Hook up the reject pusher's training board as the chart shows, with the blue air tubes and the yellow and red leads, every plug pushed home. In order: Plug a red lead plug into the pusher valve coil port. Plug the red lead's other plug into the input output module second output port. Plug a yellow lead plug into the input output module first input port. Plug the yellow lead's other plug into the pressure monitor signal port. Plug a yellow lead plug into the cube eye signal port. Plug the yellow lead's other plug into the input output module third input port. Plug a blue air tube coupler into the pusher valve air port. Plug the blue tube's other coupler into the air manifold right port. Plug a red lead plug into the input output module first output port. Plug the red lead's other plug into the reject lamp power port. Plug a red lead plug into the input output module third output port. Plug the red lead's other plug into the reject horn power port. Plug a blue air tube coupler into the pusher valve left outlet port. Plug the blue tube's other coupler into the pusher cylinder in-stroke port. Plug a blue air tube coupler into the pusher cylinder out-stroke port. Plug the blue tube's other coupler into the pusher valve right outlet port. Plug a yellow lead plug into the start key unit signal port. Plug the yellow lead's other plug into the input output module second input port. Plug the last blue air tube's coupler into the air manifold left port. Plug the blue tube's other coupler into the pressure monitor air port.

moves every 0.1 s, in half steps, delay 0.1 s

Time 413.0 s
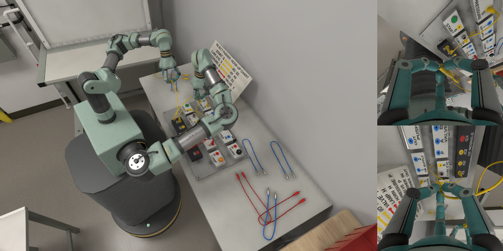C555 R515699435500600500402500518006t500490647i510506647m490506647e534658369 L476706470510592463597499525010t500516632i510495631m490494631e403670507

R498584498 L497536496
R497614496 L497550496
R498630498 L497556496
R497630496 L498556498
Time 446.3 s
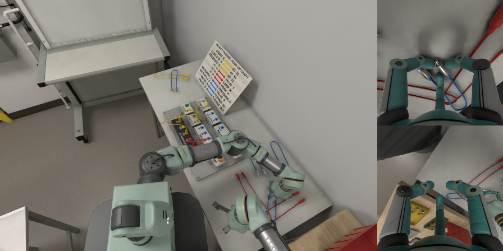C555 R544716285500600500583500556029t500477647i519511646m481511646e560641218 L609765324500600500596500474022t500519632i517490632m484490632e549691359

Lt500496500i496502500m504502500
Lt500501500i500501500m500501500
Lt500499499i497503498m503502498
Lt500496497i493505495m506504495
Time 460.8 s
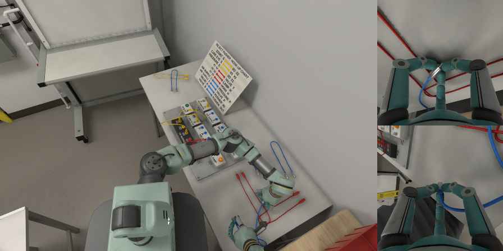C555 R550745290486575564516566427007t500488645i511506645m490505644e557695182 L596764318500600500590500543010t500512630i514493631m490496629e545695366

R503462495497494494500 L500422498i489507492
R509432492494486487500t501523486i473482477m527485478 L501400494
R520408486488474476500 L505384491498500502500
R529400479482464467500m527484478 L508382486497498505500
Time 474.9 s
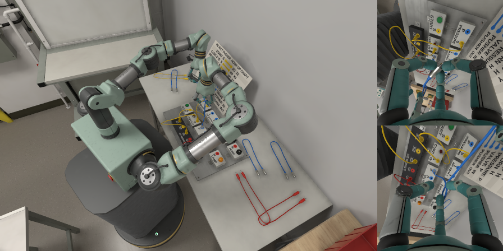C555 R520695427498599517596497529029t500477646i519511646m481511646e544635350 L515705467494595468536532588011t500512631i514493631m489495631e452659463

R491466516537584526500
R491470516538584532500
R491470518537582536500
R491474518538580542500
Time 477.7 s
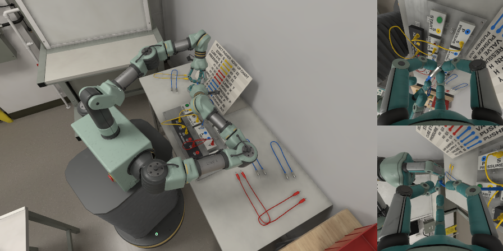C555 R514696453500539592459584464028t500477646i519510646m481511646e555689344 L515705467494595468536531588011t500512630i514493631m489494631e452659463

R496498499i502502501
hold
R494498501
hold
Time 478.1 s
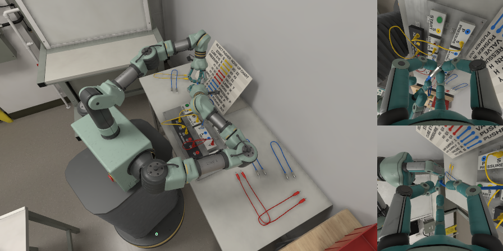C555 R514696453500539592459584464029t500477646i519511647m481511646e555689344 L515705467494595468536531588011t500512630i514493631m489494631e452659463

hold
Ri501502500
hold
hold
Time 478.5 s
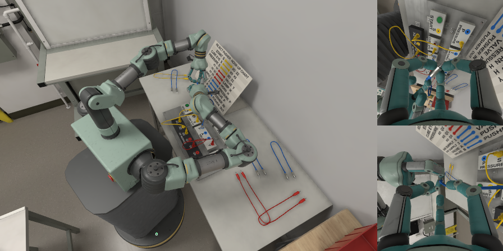C555 R514696453500539592459584464029t500477646i520511647m481511646e555689345 L515705467494595468536531588011t500512630i514493631m489495631e452659463

R498498498
R498500500
R499504504504502499500
R498506511506502499500
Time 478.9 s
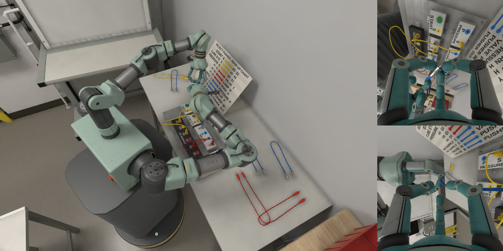C555 R514696453500539592459584464029t500477646i520512647m481511646e555689345 L515705467494595468536531588011t500512630i514493631m489495631e452659463

R498506511506502499500
hold
Re496516503
Ri500500501
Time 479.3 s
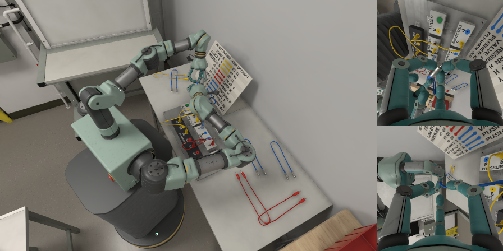C555 R514697455501536593460585467029t500477646i520512646m481511646e554692345 L515705468494595468536531588011t500512630i514493631m489495631e452659463

hold
hold
hold
Ri500501500
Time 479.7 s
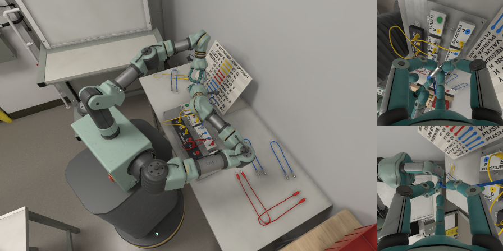C555 R514697455501536593459585467029t500477646i520511647m481511646e554693346 L515705467494595468536531588011t500512630i514493631m489495631e452659463

hold
hold
hold
hold
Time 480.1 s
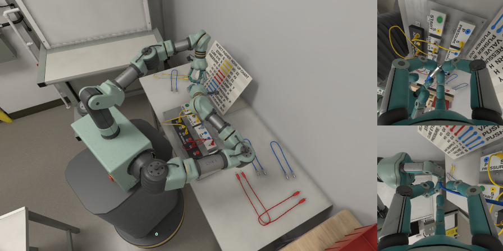C555 R514697455501536593459585467029t500477646i519512647m481511646e554693346 L515705467494595468536532588011t500512631i514493631m489495630e452659463

Ri500499500 Lt501499499i487505491m508498496
hold
hold
R501496504498494498500 L494500501498492498500
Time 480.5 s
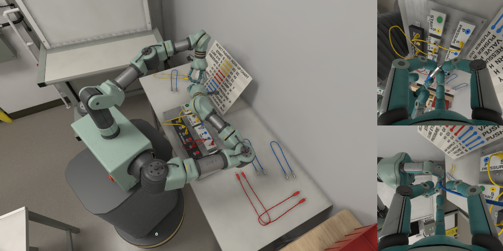C555 R514697455501536593459585467029t500477646i520511647m481511646e554693346 L515705467494595468536532588011t500513630i514493631m489495630e452659463

R501496508495486495500 L491500506495486495500
R504496513491478493500 L490502510491478493500
R503498516490476491500 L488504512490476491500
R502496512493480493500 L490502510491480493500
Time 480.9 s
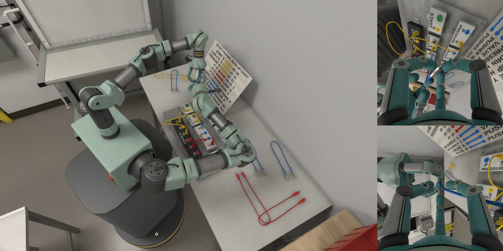C555 R514697456494539592465585461029t500477646i519511647m481511646e554691345 L514705469499594465529534590011t500513630i514493631m489495630e449660465

hold
L496498499
hold
hold
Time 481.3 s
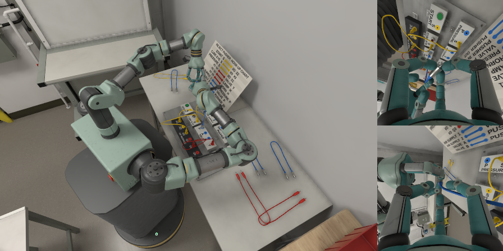C555 R514697458489542590469585457029t500477646i519511647m481511646e555688345 L514706470504592462524536590011t500513630i514493631m489495630e445663468

hold
R498498500
hold
hold
hold
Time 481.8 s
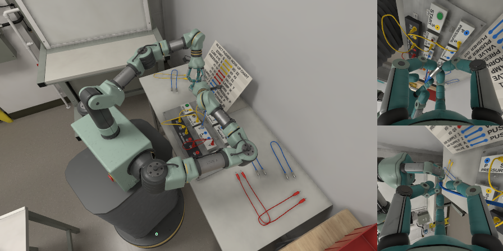C555 R515697458489542590469585457029t500477646i519511647m481511646e555688345 L514706470504592462524536590011t500513630i514493631m489495630e446663468

L495496497
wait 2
R497502507502498502500
R498508514507496503500
R496516527507494503500
R496518535
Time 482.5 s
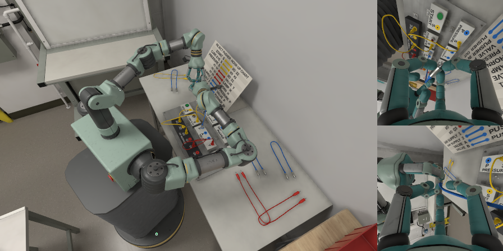C555 R514698459488541591469585458029t500477646i519511647m481511646e555689345 L514705470504592462524536590011t500513630i514493631m489495630e445663468

R494514534502498502500
R492510526
R494504515
hold
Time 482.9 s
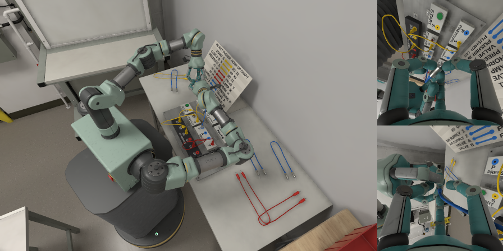C555 R514701464486539591469586459029t500477646i519511647m481511646e553692349 L514706470504592462524536590011t500513630i514493631m489495630e445663468

R498498500
Rt500504500i496498500m503498500
Rt500511500i491495500m509495500
Rt500506498i491495496m508495497
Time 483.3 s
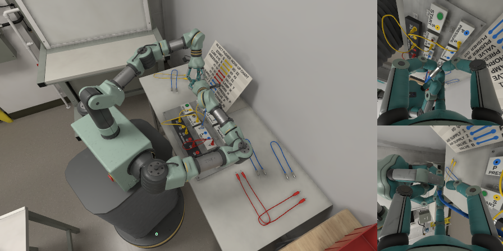C555 R514701465486538591469586459027t500478646i519511647m482511646e552693350 L514705470504592462524536590011t500513630i514493631m489495630e445663468

Rt500502500i497499499m501499500
Rt500502499i496498498m503498499
Rt500511495i487492493m513492493
Rt500513494i485491491m516491491 Lm507498497
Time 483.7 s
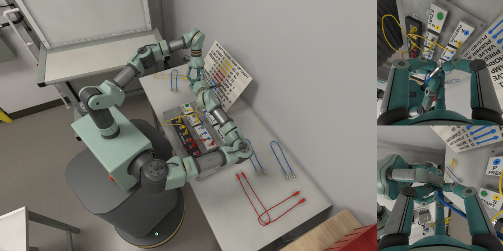C555 R514701465486539591469586459014t500485646i512507645m487508646e552693350 L514705470504592462524536590011t500513630i514493631m489495630e445663468

Rt500513494i485490491m516491490
Rt500515492i482489488m519489487
Rt500517490i480487485m522487484
hold
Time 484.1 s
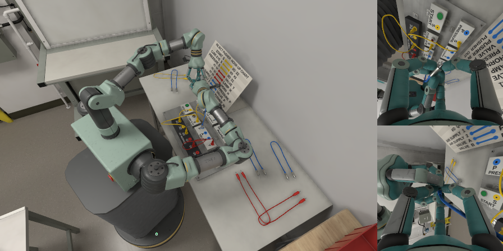C555 R514701465486539591469586459008t500488645i509507645m489507645e552693350 L514705470504592462524536590011t500512630i514492631m489495630e445663468

Rm521487485
hold
Li493503496m504499499
Lt500500501i499500500m501500500
Lt500502500i501499500m499499500
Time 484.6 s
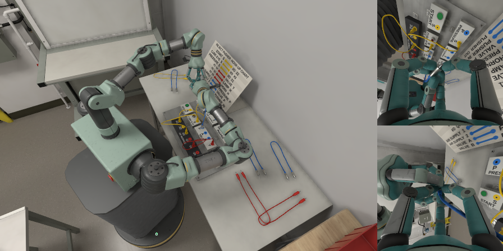C555 R514701465486539591469586459008t500488645i509507645m490507645e552693350 L514705470504592462524536590011t500512630i514492631m489495630e445663468

Lt500503500i502499500m498498500
Lt500504500i502499500m497497500
Lt500507501i504498500m494496501
Li504498501m493495502
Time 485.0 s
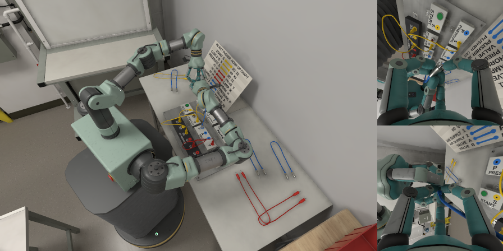C555 R514701465486538591469586459008t500488645i508506644m490507645e552693350 L514705470504592462524536590018t500516630i517491632m486493630e445663468

Lt500504501i502499500m494495502
Lt500502501i500499501m495495502
Lm497495502
R499496494 L496500501t500501501
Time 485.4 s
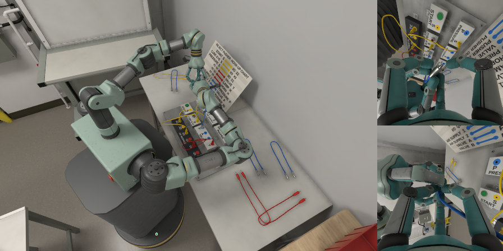C555 R514701465486538591469586459008t500488645i508507644m490507645e552693350 L514705470504592462524536590029t500522632i519489632m479489632e445663468

R499492484 L494504511
R505486469498500502500 L491510520502498500500m500498501
R512482451497502505500e518480460 L486516527m502501500
R521484444486508515500 L483518519504494501500m502502500
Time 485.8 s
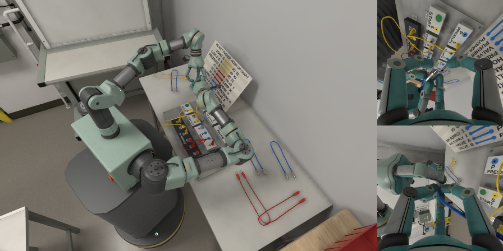C555 R514700462486539591468585459008t500488645i508506644m490507645e553693348 L513707472504593462524536590031t500522633i519489633m478486633e446663468

R529494446470516527500 L479518506507490505500m502503499
R533502456456526540500 L474516490509486507500
R536510463445534548500t500518490i479486484m523486483 L473516482512484508500
R537512469441540549500t500521488i476485481m525484480 L472516480514482508500
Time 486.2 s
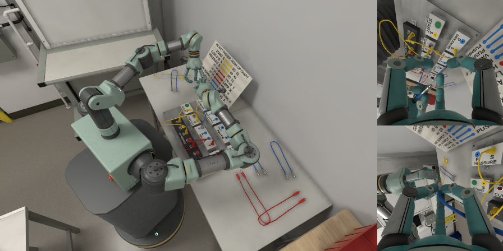C555 R520700454487551585451571450008t500488645i508506644m490507645e556687342 L510710474504594466517533593029t500522633i519489633m480489633e442665471

R536516472439546549500t500523486i474483478m528483477 L474516478514480508500
R536518474439552545500t500524484i473483476m529482475 L474516478514478508500
R536522476438556541500 L474516478514478508500
R535524478439560537500 L474514476513478506500
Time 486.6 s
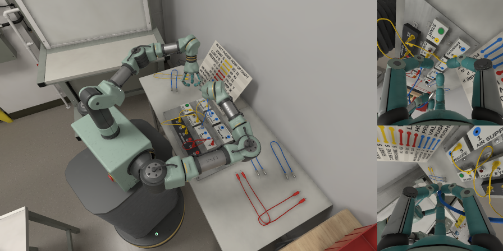C555 R526704449490574566422535449007t500488645i508506644m490507645e556678345 L506713471503597474505526597029t500522633i519489633m480489633e436667475

R535526480441562532500 L474514476515478506500
R535530480444566526500 L474514476515478506500
R537532479445568522500 L474516476515478506500
R539540479446570515500t500522486i475484479m527483478 L474516476515476506500
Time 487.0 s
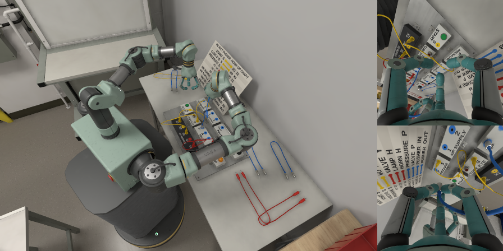C555 R533710445493591541404505474007t500488645i508506644m490507645e553671353 L502716468502599483492517598029t500522633i519489633m480489633e431669477

R539544481447570511500i474483478m528483477 L473516474515476506500
R539556481450566504500t500518490i480486485m522486484 L473514474517476505500
R539568481453562500500t500516491i481487486m521487485 L473516474517476505500
R535580482465548498500 L476514476515476504500
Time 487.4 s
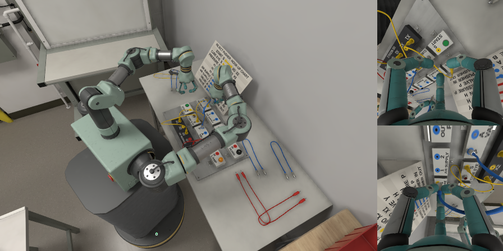C555 R539718441498599513401496513007t500488645i508506644m490507645e548666362 L498719464501600493478508597029t500522633i519489633m480489633e429671479

R530590483477532498500 L480512479513480502500
R518586487 L487506484509486503500
R510574490
R503550495
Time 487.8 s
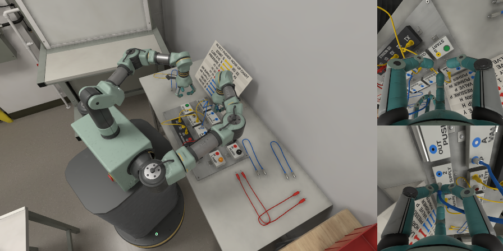C555 R544733439499600500405500531007t500488645i508506644m490507645e545672368 L495721462500600500467500594029t500522633i519489633m480489633e427672479

R500528498 L497498496500500500500
R498510498 L498498498
R498502498
hold
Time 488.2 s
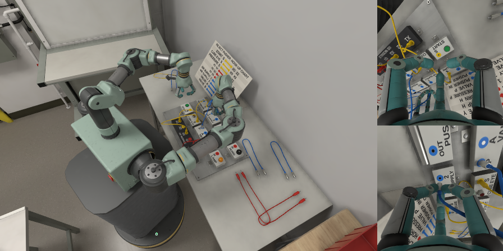C555 R545738439500600500405500531007t500488645i508506644m490507645e545676368 L495722461500600500467500594029t500522633i519489633m480489633e427672479

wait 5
R499496496 L500496498
hold
hold
L500498498
hold
hold
R497506496502500502500
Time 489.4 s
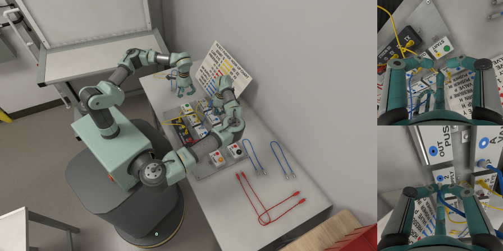C555 R545738439500600500405500531007t500488645i508506644m490507645e545676367 L495722461500600500467500594029t500522633i519489633m480489633e428672479

R497514494
R497522492503500504500
R499526492
R499522496502500502500
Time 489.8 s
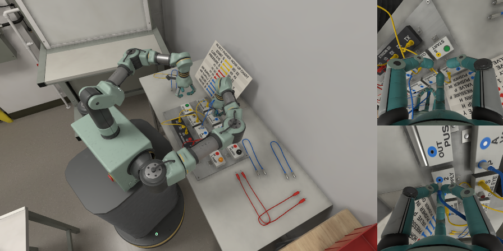C555 R545741438499600501405498531007t500488645i508506644m490507645e545678367 L495722461500600500467500594029t500522633i519489633m480489633e428672479

R498518498
R496512501
R496510501
R498508500
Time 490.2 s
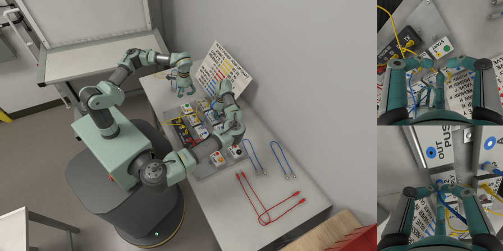C555 R544744438498600502405498531007t500488645i508506644m490507645e546680366 L495722461500600500467500594029t500522633i519489633m480489633e428672479

R498506500
R498506498
R497508496t500520489i478486483m524485482
Rt500522486i475484479m526483478
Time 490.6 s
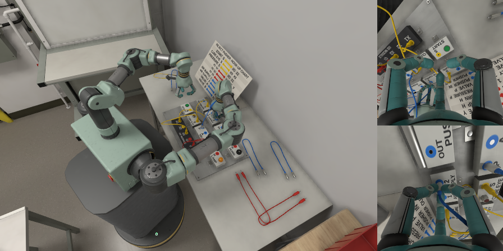C555 R544745438498600502405498531007t500488645i508506644m490507645e545681366 L495721461500600500467500594029t500522633i519489633m480489633e428672479

R499506496t500524484i472483476m529482475
hold
hold
R497508496
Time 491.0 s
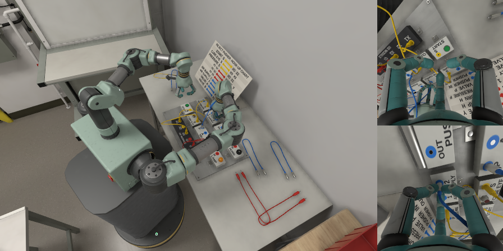C555 R544746438498600502405498531007t500488645i507506644m490507645e545681366 L495722461500600500467500594029t500522633i519489633m480489633e428672479

R497514496
R497518496
R497520496500500500500
R499524496
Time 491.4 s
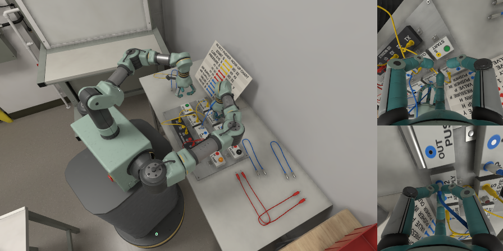C555 R544746438498600502405498531007t500488644i507507644m490507645e545682366 L495721461500600500467500594029t500522633i519489633m480489633e428672479

R499526496
hold
hold
R497508496
R497500496t500523485i474482477m528482476
